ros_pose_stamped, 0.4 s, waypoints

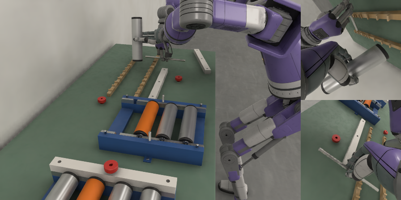R 478 -86 868, -6 -22 -97, 9 97 -22, 5, tips 15 35 124, 23 55 125, 6 54 125, -10 42 56. L 593 23 990, 100 -2 -9, 4 95 30, 42, tips 15 -18 124, 21 -75 125, 4 -75 125, -12 -75 121. Base. Camera 303 1131 1345, 18 -84 -51, -98 -21 1
right_pose: {position: {x: 0.4780, y: -0.0863, z: 0.8683}, orientation: {x: -0.049, y: -0.992, z: 0.111, w: 0.022}}
right_gripper: {position: 0.0047}
right_thumb: {thumb_x: 0.0153, thumb_y: 0.0348, thumb_z: 0.1243}
right_index: {index_x: 0.0231, index_y: 0.0550, index_z: 0.1252}
right_middle: {middle_x: 0.0065, middle_y: 0.0540, middle_z: 0.1251}
right_ring: {ring_x: -0.0099, ring_y: 0.0422, ring_z: 0.0558}
left_pose: {position: {x: 0.5930, y: 0.0234, z: 0.9903}, orientation: {x: 0.118, y: 0.730, z: 0.097, w: 0.666}}
left_gripper: {position: 0.0416}
left_thumb: {thumb_x: 0.0148, thumb_y: -0.0181, thumb_z: 0.1244}
left_index: {index_x: 0.0212, index_y: -0.0745, index_z: 0.1254}
left_middle: {middle_x: 0.0040, middle_y: -0.0748, middle_z: 0.1252}
left_ring: {ring_x: -0.0122, ring_y: -0.0747, ring_z: 0.1214}
base: {forward: 0.0000, left: 0.0000, turn_left: 0.000}

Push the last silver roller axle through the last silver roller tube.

right_pose: {position: {x: 0.3980, y: -0.0471, z: 0.8633}, orientation: {x: -0.010, y: -1.000, z: 0.022, w: 0.005}}
right_gripper: {position: 0.0000}
right_thumb: {thumb_x: 0.0162, thumb_y: 0.0497, thumb_z: 0.1196}
right_index: {index_x: 0.0221, index_y: 0.0493, index_z: 0.1232}
right_middle: {middle_x: 0.0058, middle_y: 0.0462, middle_z: 0.1217}
right_ring: {ring_x: -0.0099, ring_y: 0.0423, ring_z: 0.0557}
left_pose: {position: {x: 0.5986, y: -0.0266, z: 1.0153}, orientation: {x: 0.020, y: 0.771, z: 0.267, w: 0.578}}
left_gripper: {position: 0.0269}
left_thumb: {thumb_x: 0.0144, thumb_y: -0.0416, thumb_z: 0.1194}
left_index: {index_x: 0.0213, index_y: -0.0617, index_z: 0.1233}
left_middle: {middle_x: 0.0042, middle_y: -0.0674, middle_z: 0.1231}
left_ring: {ring_x: -0.0130, ring_y: -0.0714, ring_z: 0.1202}
base: {forward: -0.0002, left: -0.0002, turn_left: 0.000}
